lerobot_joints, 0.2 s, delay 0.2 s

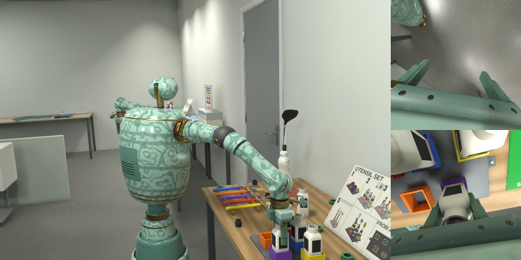R joints 68 108 -128 47 -47 65 -72, 3 -802 889, 0 -1 -100, -50 -87 1, 49. L joints 99 30 75 91 41 130 11, 195 677 1096, 0 0 -100, 0 100 0, 110. Torso joints 339. Base. Camera -991 -1540 1502, 63 76 -16, 76 -65 -5
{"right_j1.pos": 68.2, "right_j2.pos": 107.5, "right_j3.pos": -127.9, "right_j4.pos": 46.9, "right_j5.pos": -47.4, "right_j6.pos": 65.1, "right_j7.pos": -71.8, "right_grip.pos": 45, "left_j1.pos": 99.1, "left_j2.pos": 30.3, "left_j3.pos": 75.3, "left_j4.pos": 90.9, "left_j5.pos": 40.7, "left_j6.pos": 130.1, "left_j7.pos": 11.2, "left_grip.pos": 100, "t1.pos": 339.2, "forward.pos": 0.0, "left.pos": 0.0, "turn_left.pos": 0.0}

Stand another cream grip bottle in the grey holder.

{"right_j1.pos": 67.9, "right_j2.pos": 107.6, "right_j3.pos": -127.5, "right_j4.pos": 46.9, "right_j5.pos": -47.6, "right_j6.pos": 65.3, "right_j7.pos": -71.8, "right_grip.pos": 67, "left_j1.pos": 99.1, "left_j2.pos": 30.3, "left_j3.pos": 75.3, "left_j4.pos": 90.9, "left_j5.pos": 40.7, "left_j6.pos": 130.1, "left_j7.pos": 11.2, "left_grip.pos": 100, "t1.pos": 339.2, "forward.pos": 0.0, "left.pos": 0.2, "turn_left.pos": 0.0}
